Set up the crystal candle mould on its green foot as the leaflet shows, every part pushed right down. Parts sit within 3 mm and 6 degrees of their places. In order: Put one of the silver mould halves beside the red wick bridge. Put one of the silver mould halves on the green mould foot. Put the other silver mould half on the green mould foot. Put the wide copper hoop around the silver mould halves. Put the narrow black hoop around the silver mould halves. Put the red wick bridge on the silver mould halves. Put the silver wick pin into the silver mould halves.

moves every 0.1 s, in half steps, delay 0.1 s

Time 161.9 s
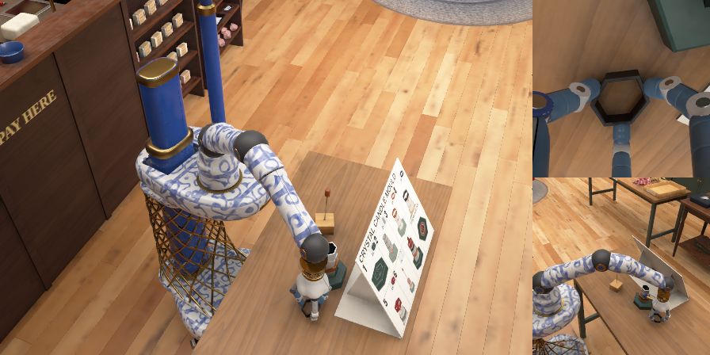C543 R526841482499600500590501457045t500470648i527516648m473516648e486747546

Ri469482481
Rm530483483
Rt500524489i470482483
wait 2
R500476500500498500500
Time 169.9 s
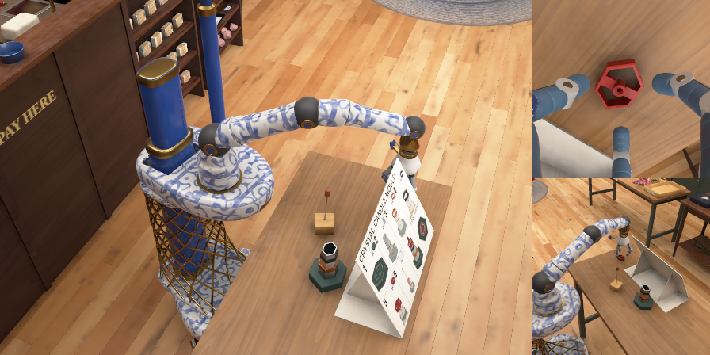C543 R607834593500600500599500484064t500460646i535520647m466520647e527755594

R498530499t500503500i497498500m503498500
R500526500t500508500i492496500m508496500
R500520500t500512500i489494500m511494500
R500510500498500499500t500512500i489494500m511494500
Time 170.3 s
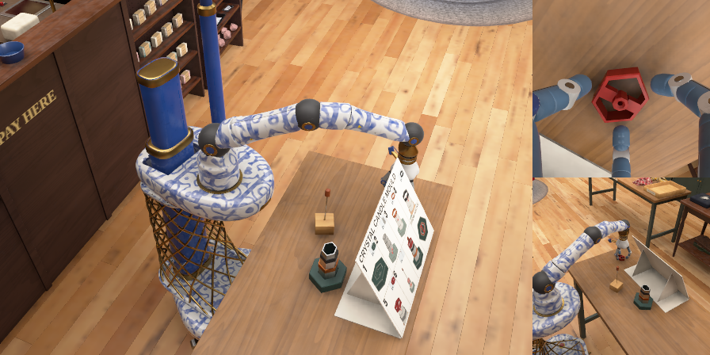C543 R607840593499600500599500484058t500463646i532518647m468518647e528756594

Rt500512500i488493499m511493499
Rt500508497i488493495m511493495
R500502500t500517492i477486487m523486487
Rt500525487i468481479m532481480
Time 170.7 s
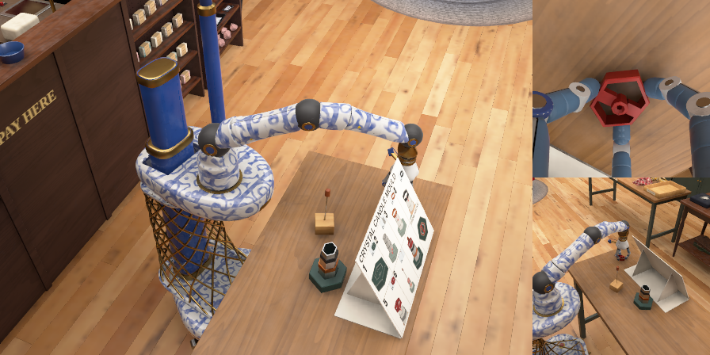C543 R607841593500600499599500484045t500470648i527516648m474516648e528756594

Ri469482481m531482481
Rm530483483
Rt500524489i470482482m530483482
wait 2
R500476500
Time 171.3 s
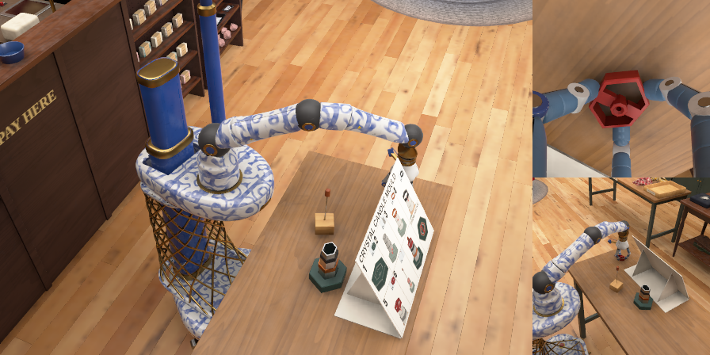C543 R607841593500600499599500484043t500470646i525515647m474515646e528756594

R496448499
R486418495
R473396490500502500500
R447394481502504501500
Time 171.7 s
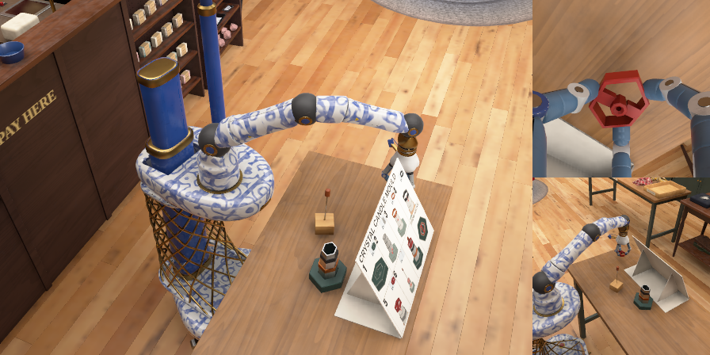C543 R606831592500600499599500484043t500470646i525515647m474515646e525751594

R421404473500504503500
R403426464499504502500
R389444459499504502500
R380454458500506503500
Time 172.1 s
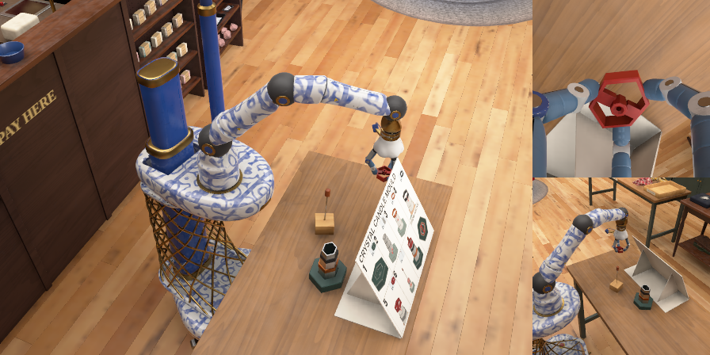C543 R587809586501600499598499481043t500470646i525515647m475515646e509731592

R380460455500506503500
R385462447500506503500
R392460437500506503500
R408458419500506503500
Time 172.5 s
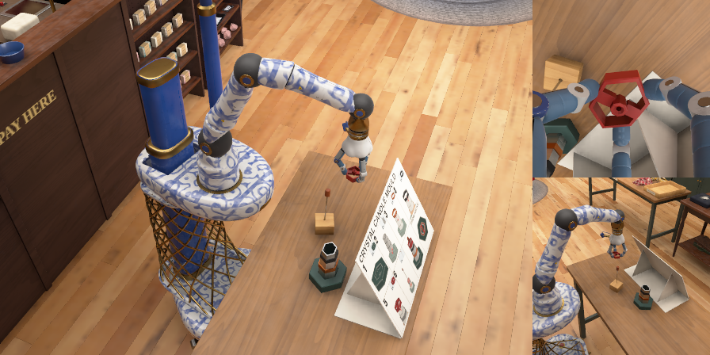C543 R561799575501600499597499477043t500470646i526515647m475515646e486716593

R425456402500506503500
R447458388500506503500
R466460379500506503500
R478462376500506503500
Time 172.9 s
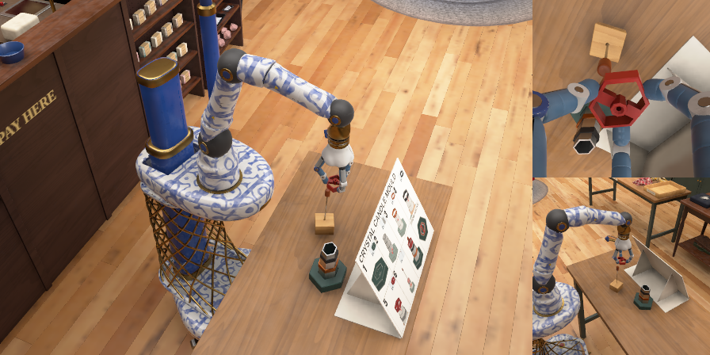C543 R546790553501600500596499472043t500470646i526515647m475515646e475712593

R484464372499506502500
R486474369499506502500i471481483m529482483
R485490373
R488532393498504499500
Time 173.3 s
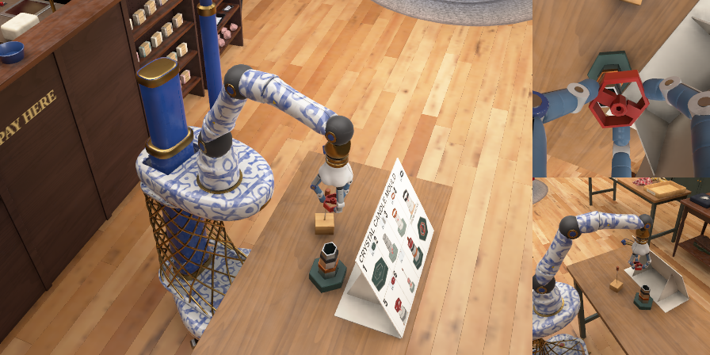C543 R542783525500600501595501468043t500470646i526515647m475515646e480717581

R491572420498504499500e511532447
R496588455497504500500e507522463
R497588480
R500568497
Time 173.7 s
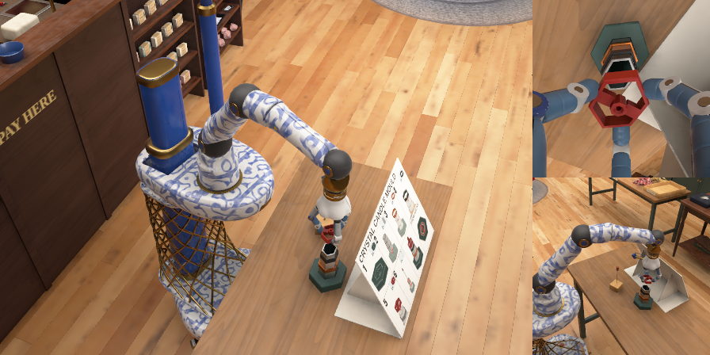C543 R540798511499600500594501466043t500470646i526514647m475515646e483725569

R500546500
R500524500
hold
hold
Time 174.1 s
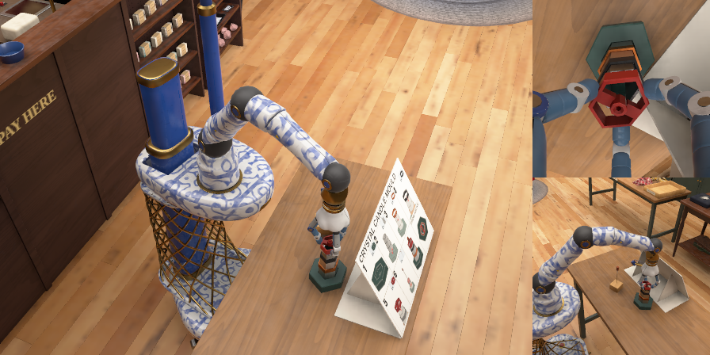C543 R540807510499600500594501466043t500470646i526514647m475515646e484726568

hold
R502506501500502500500
R502512501500504500500
R500514500
R497514500
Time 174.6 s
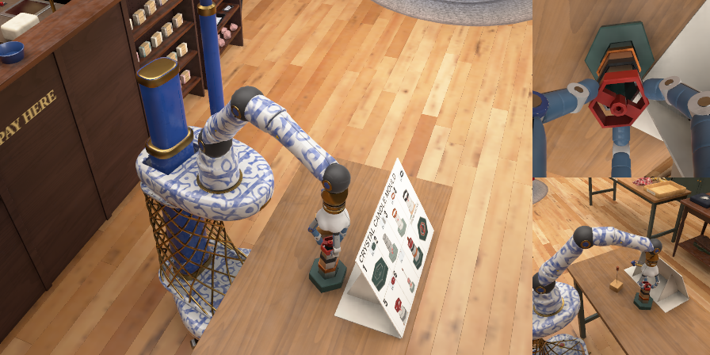C543 R540808511499600500593500464043t500470646i526514647m475515646e484726568

R497512500
R500510500
R500510500
R500508500
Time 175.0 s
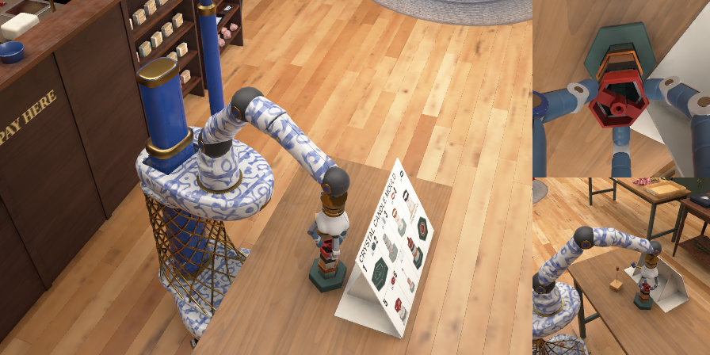C543 R540811511499600500593500464043t500470646i526514647m475515646e485726567

R500504500
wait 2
R500502500t500513495i484490493m516490493
R500498500t500501500i499500500m501500500
Rt500499500i501500500m499500500
Rt500499500i501501500m499501500
Rt500498500i501501500m499501500
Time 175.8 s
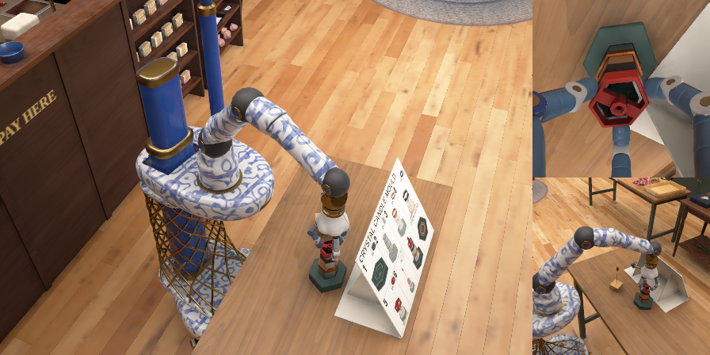C543 R540811511499600500593500464048t500467646i528516647m473516647e485727567

Rt500498500i502501500m498501500
Rt500494500i506504500m494503500
Rt500495500i505503500m495503500
Rt500497500
R500496500t500503500i496498499m504498499
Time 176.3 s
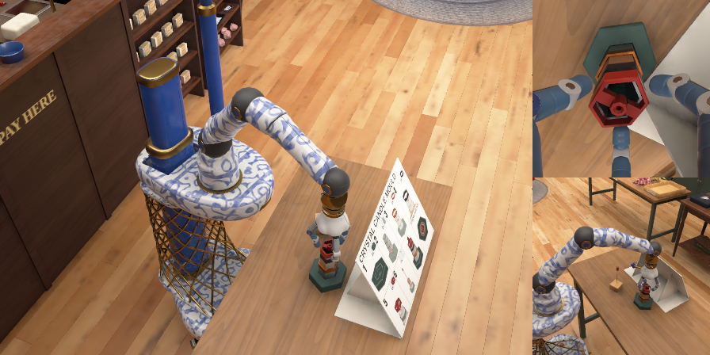C543 R540811511499600500593500464060t500462646i533519647m468519647e485727567

R500476500t500509500i490494499m509494499
R499454504t500512500i489494500m511494500
R501444530500502500500t500512500i491495500m509495500
R502442563500508500500t500506499i493496498m507496498
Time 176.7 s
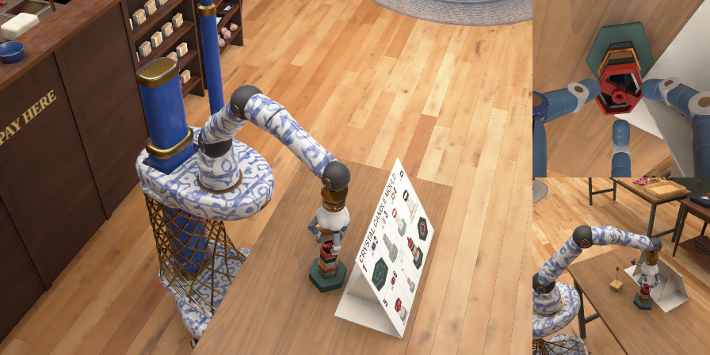C543 R540805512499600499593500464040t500472647i524514647m476514647e484725568

R501450597502514501500t500501500i498499500m501499500
R502462620502520501500t500503499i496498499m503498499
R504472628502522501500t500511496i487492494m513493494
R503478626502522501500t500501500i498499500m502499500
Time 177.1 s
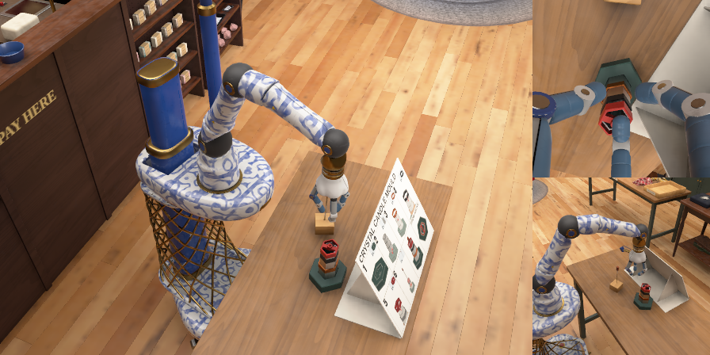C543 R541795534500600499588500453029t500477646i519511646m481511646e479716582

R503488613502518501500t500506498i491495497m509495497
R502500593503514500500t500495503i507504504m493504504
R502514563503508500500
R500522534502504501500
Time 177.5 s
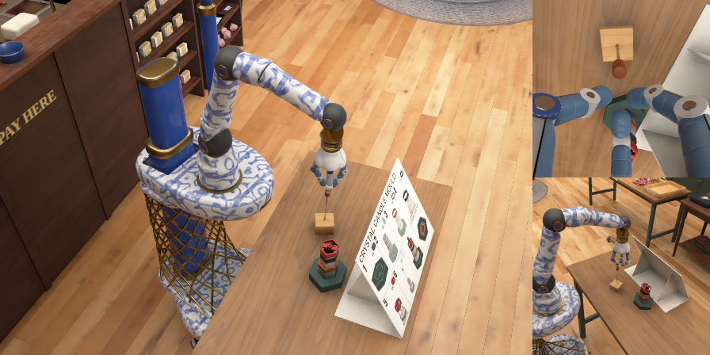C543 R542793557500600500582500442020t500480646i514508645m485509645e473711595

R501516513
hold
hold
hold
R498508499
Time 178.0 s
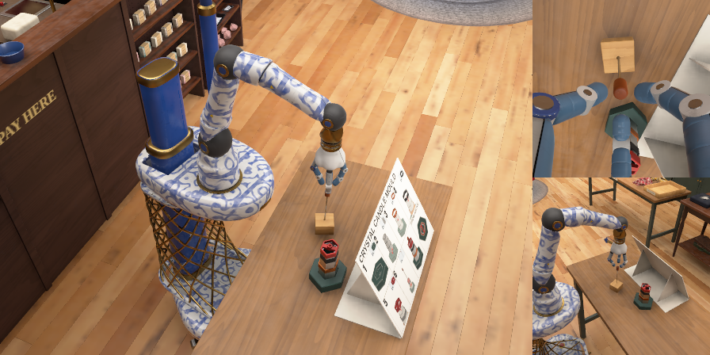C543 R542796559500600500581500441029t500477647i519511647m480512647e472711596

R498516499
R498522499
R498524499t500504500i497498500m503498500
R501522498t500506500i495497500m505497500
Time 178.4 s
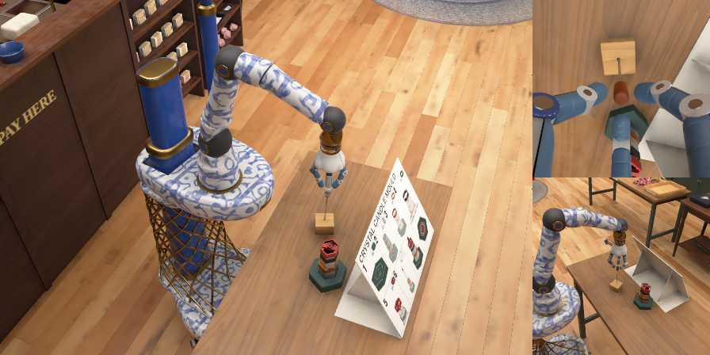C543 R542799559499600500581501441029t500477647i519511647m480512647e473711596

R500518500t500506500
R500510500t500506500i495497500m505497500
R500504500t500503498i496497498m504498498
Rt500510495i487492493m513493493
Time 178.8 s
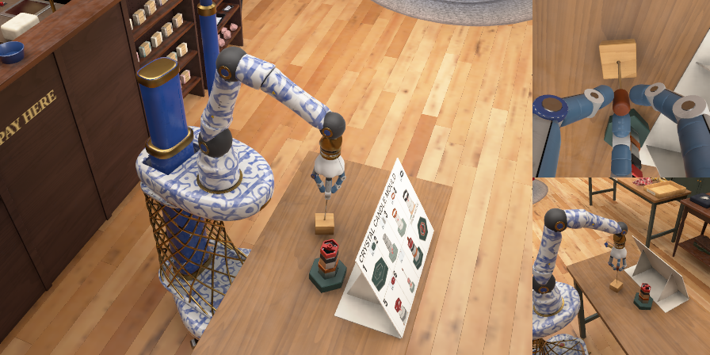C543 R542803559500600500581500441017t500484647i515508647m485509647e474711595

Rt500501500i496498500m501499500
Rt500507497i490495495m509495496
Rt500516492i480489487m520489488
Rt500523485i472484477m528484478
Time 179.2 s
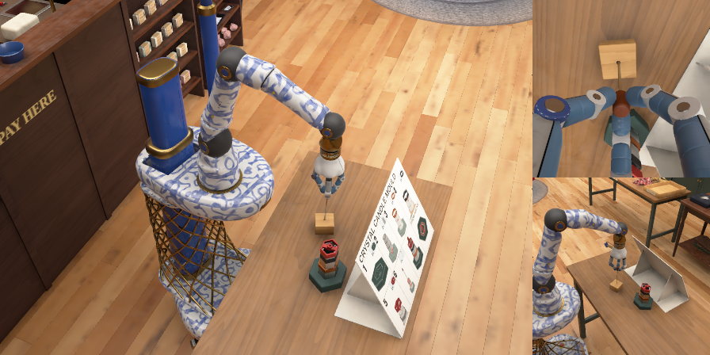C543 R542803559500600500581500441013t500486646i512507647m487507646e474711595

Rt500522486i473485478
Rt500521487i473485479
hold
hold
R500478500
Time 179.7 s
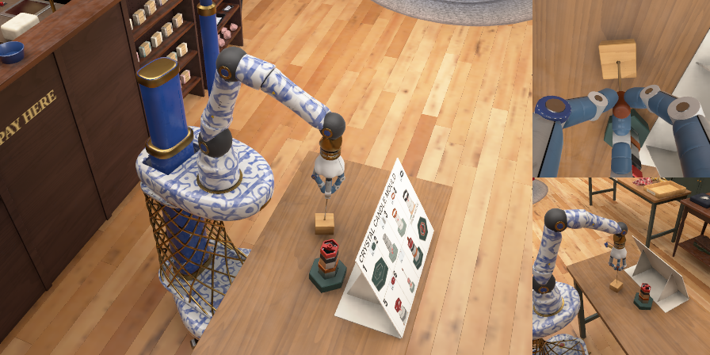C543 R542803559500600500581500441009t500488645i511506646m488507645e474711595

R500456497
R500436490
R500424476
R500424446
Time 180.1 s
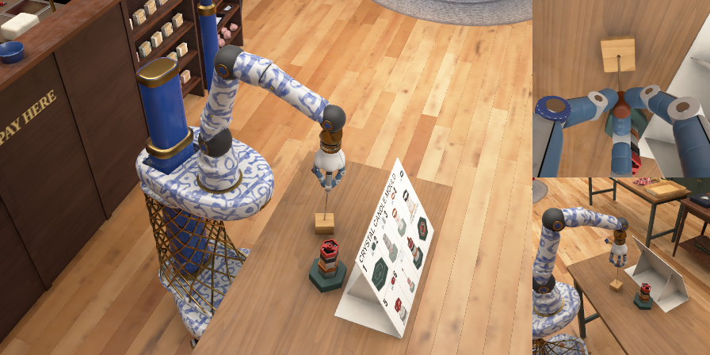C543 R542794558500600500581500441009t500488645i511506646m488507645e472711596

R502428415
R502436398
R501440392500500500500
R500444394
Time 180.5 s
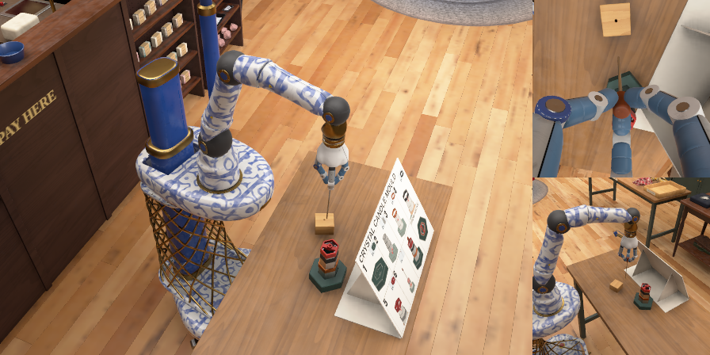C543 R542778542500600500581500441009t500488645i511506646m489507645e475713590

R500450394
R499464406
R498478420
R500498446
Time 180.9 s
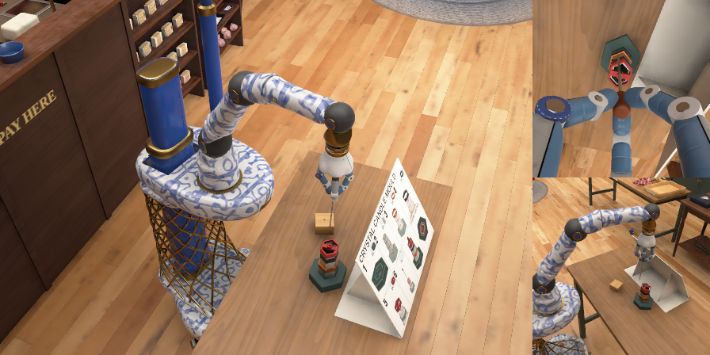C543 R541767520500600501581501441009t500488645i511506646m489507645e484721575

R501514468
R499514487i473486479m526483479
hold
hold
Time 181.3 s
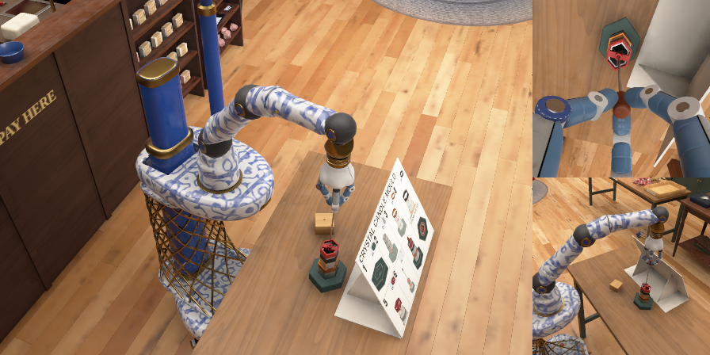C543 R541769512499600500581501441009t500488645i511506646m489507645e487726570

hold
R497504498500500497500
R494508495500500493500
R492508497
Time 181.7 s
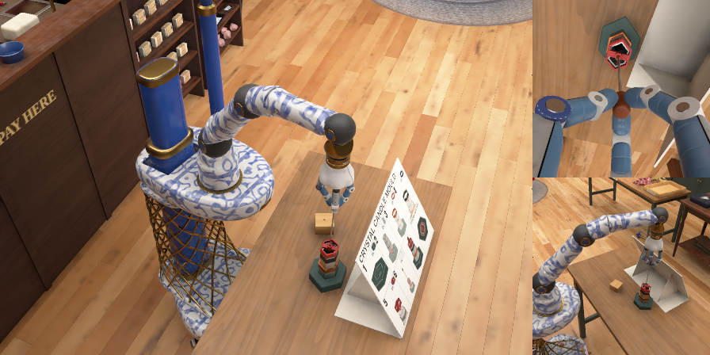C543 R541769512500600500581500441009t500488645i511506646m488507645e486725570

R494508498500500497500
R498510499
R500514500
R500526500
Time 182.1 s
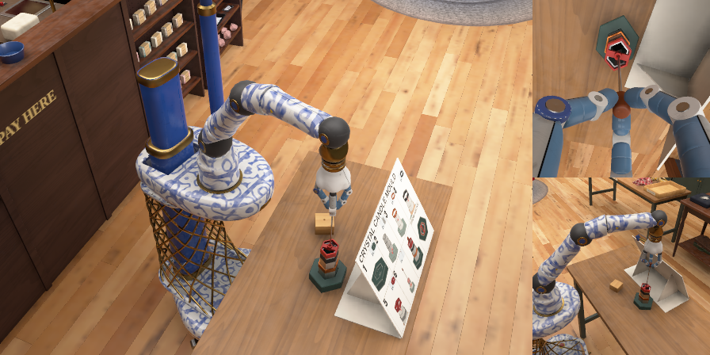C543 R540771511503600500581497441009t500488645i511506646m488507645e484724571

R500538500
R500554500
R500568500
R499576502
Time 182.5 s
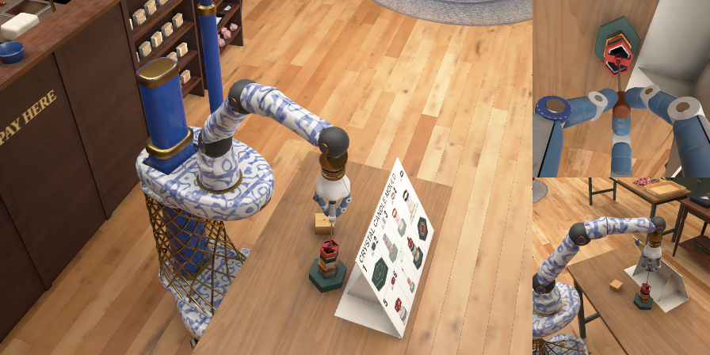C543 R540780511503600500581498441009t500488645i511506646m488507645e483723572

R499576502
R500568500
R500556500
R499540502
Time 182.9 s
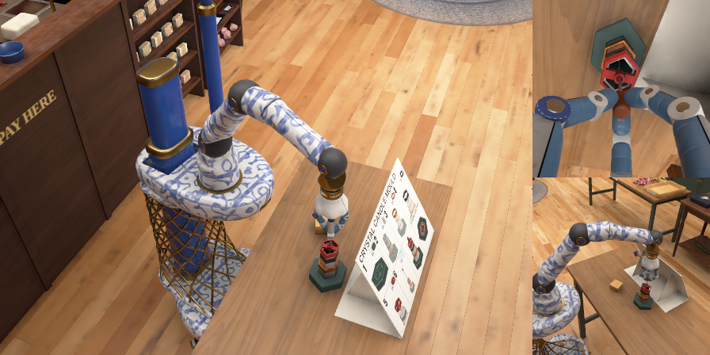C543 R540796511503600500581498441009t500488645i511506646m488507645e483723571

R499528502
R500520500
R500516500i472487479m526482479
R500512500
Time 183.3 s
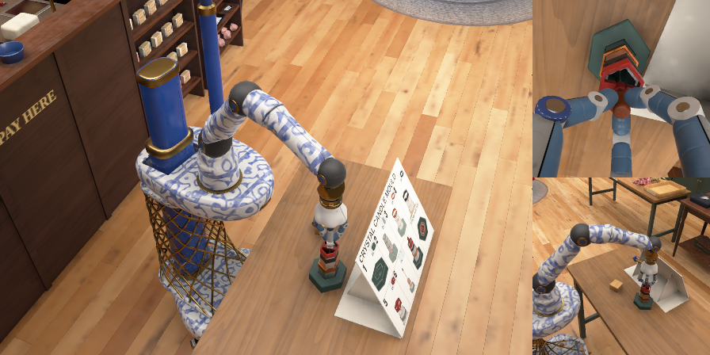C543 R540804511503600500581498441009t500488645i511506646m488507645e483724570

R500510500
hold
hold
R500502500t500511495i485493491m514490491
R500500500t500501500i499500500m501500500
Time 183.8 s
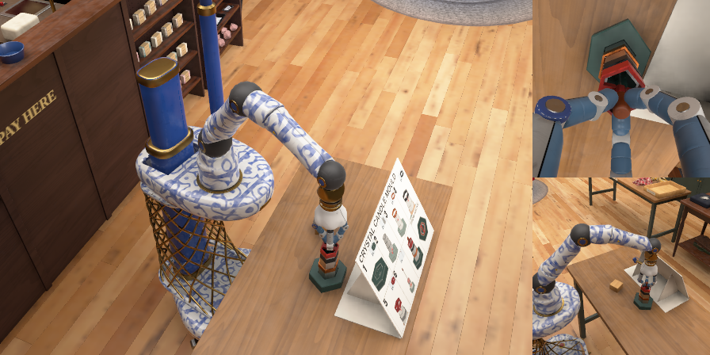C543 R540805511503600500581497441009t500488645i511506646m488507646e483724570

R500500500t500499500i501500500m499500500
Rt500499500i501501500m499500500
Rt500498499i501501499m499500499
Rt500498499i502501499m498501499
Rt500496499i503502499m497502499
R500496500t500497500i502501500
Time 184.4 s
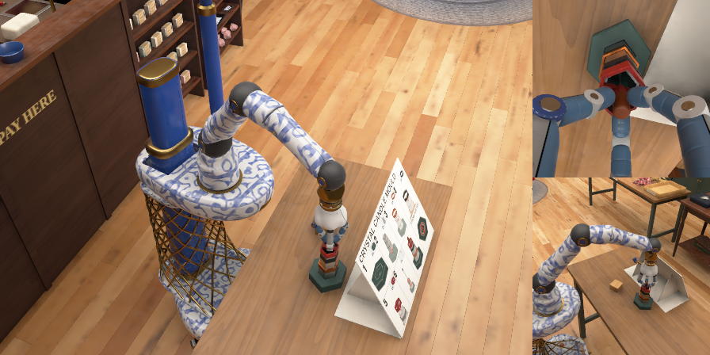C543 R540805511503600500581497441016t500484645i513508645m485508645e483724570

R500480500t500497501i503502501m498501501
R500458500t500495501i505503501m497502501
R494432505t500490501i510506501m492505501
R488414513t500485501i513508501m488507501
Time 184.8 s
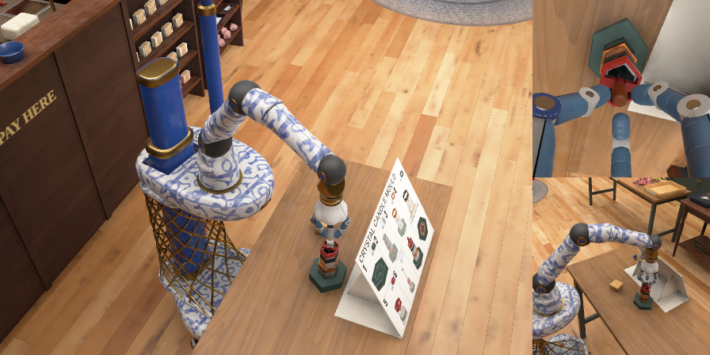C543 R539799511503600500581497441026t500479646i518510646m482510646e483723571

R473414530t500483501i515509501m485509501
R459428547t500482500i516509500m484509500
R450446555t500482500i516509500m483510500
R451464554t500482500i517509500m483510500
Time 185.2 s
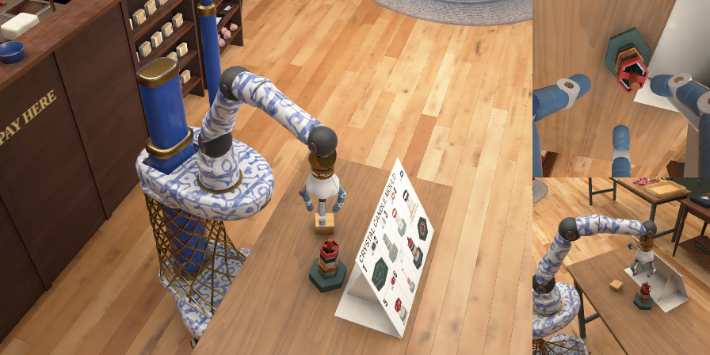C543 R533781519504600499581497441066t500458647i535521647m465520647e477717579

R461478544t500485500i514508500m486508500
R472486532
R484494518
R494498505
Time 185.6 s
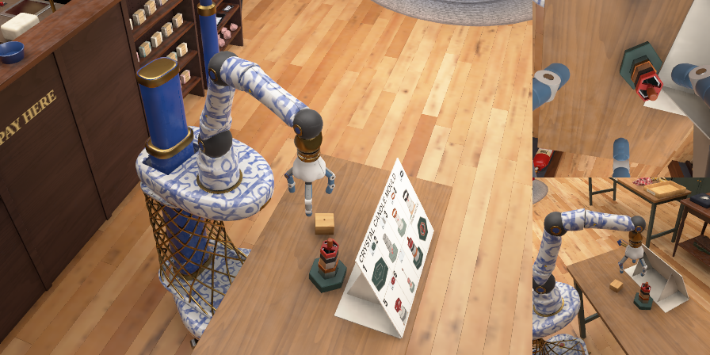C543 R525777528504600499581497441101t500441647i551529647m449529647e469711589

hold
hold
hold
hold
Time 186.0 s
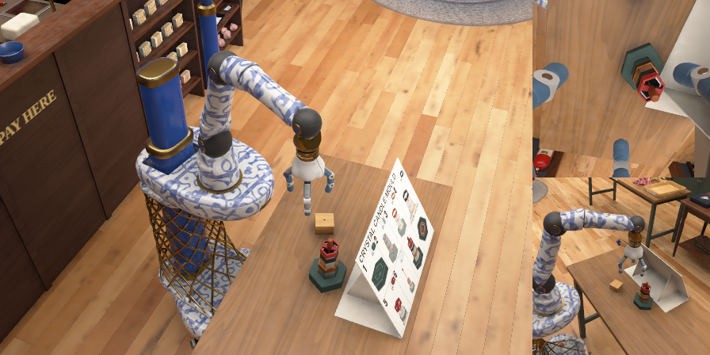C543 R525777528503600500581497441103t500440647i551530647m449530647e468711590

hold
hold
hold
hold
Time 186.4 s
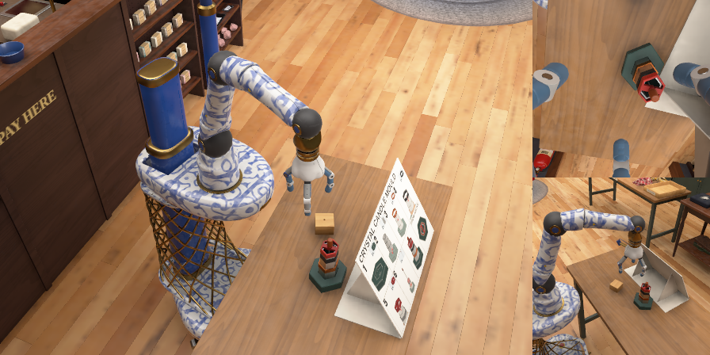C543 R525777528503600500581497441103t500440647i551530647m449530647e469711590

hold
hold
hold
hold
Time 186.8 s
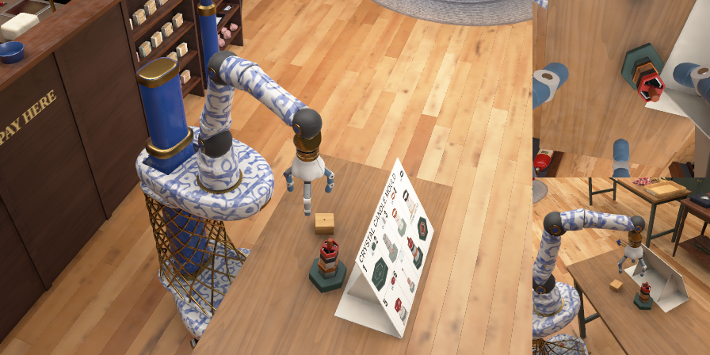C543 R525777528503600500581497441103t500440647i551530647m449530647e469711590

done
